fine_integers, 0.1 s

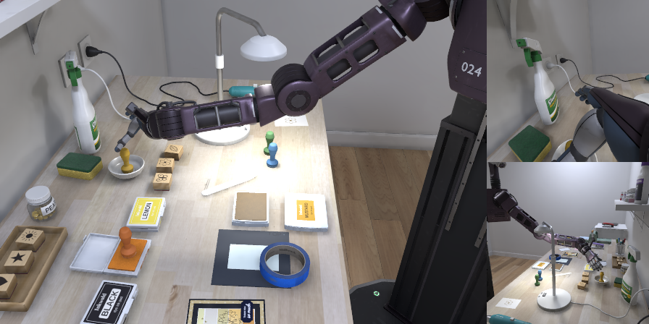R 507 -635 120, 56 -55 -62, -64 -76 10, 81, tips 13 -31 89, 18 110 90, 3 111 91, -11 111 88, -26 105 70. Camera 882 260 672, -54 -63 -57, -76 65 0
50709,-63475,11968,23926,-8097,11109,8060,1285,-3124,8928,1782,10980,8997,310,11054,9125,-1076,11092,8800,-2566,10474,7042

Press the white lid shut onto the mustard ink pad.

50679,-63507,13811,23917,-8106,11116,8060,1281,-3141,8936,1790,10996,8986,343,11045,9146,-1090,11097,8802,-2555,10525,6971
